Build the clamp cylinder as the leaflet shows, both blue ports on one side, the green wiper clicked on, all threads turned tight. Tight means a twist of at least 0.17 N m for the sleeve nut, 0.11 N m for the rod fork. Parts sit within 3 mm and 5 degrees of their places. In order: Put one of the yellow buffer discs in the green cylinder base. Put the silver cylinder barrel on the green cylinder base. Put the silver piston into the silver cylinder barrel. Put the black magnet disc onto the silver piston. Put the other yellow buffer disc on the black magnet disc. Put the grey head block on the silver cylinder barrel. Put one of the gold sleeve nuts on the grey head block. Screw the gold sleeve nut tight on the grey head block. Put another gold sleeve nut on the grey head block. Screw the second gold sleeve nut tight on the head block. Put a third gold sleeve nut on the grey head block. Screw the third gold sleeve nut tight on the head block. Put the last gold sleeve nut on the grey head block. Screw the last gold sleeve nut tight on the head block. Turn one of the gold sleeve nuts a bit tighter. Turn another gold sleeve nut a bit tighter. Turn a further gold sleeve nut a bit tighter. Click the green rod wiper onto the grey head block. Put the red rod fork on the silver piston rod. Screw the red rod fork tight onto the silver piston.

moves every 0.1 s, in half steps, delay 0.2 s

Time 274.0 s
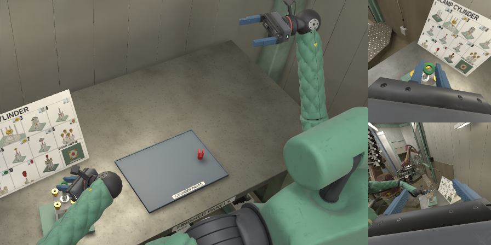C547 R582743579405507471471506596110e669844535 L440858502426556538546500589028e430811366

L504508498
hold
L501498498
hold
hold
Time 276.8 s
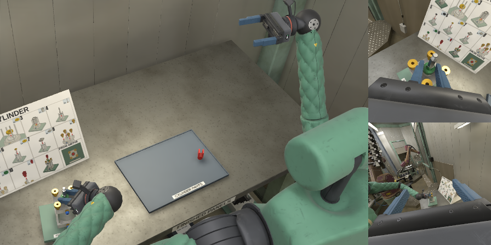C547 R582743579405507471471506596110e668844535 L440875502425554538546500589028e434819367

L503492499
hold
hold
L503494499
L503496499500500500510
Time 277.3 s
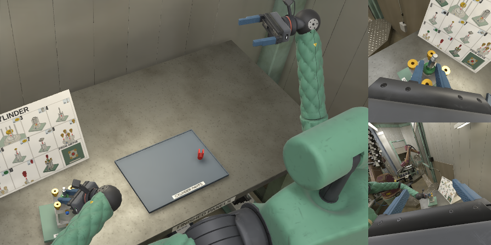C547 R582743579405507471471506596110e669844535 L440875502426556538546500589028e433818367

L503496499500500500505
hold
hold
hold
hold
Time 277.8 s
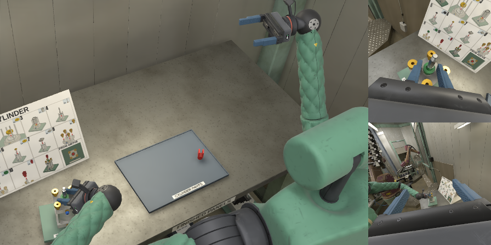C547 R582743579405507471471505596110e669844535 L440875502426556538546500589033e434818367

hold
hold
L509486497
L519474496501498498500
L542468506505492492500
L566468519510484480500
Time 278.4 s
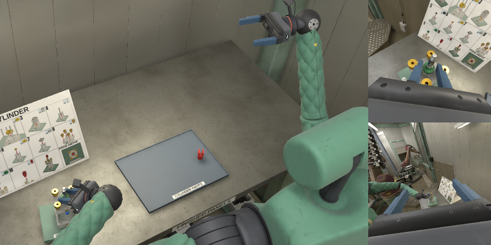C547 R582743579405507471471505596110e669844535 L442873502427556538546500589033e433818367

L589482539515476469500e547590559
L598500555518470462500e567614577
L604514563519466460500
L602518567519466460500
L604520568519464460500
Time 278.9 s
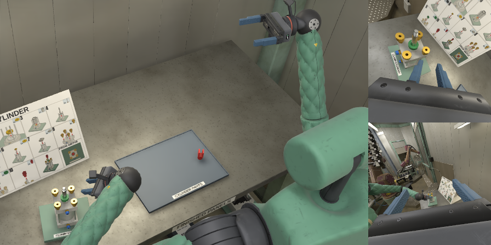C547 R582743579405507471471506596110e669844535 L464871513437571531521477595033e446841382

L605518566518462462500
L602518564513462465500
L605520566512460467505
L602518567509460468500
L605518566508458469500e633560596
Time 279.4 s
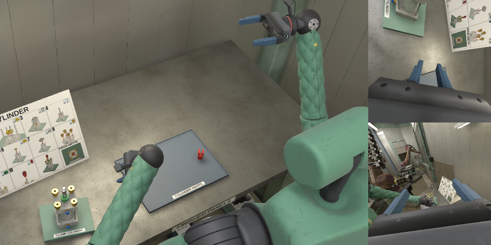C547 R582743579405507471471506596110e668844535 L494878533457587522471463588034e474865405

L602516564507458471500
L605518566505458470500
L602516567504458472500
L602516567505458474500
L600516566504456476500
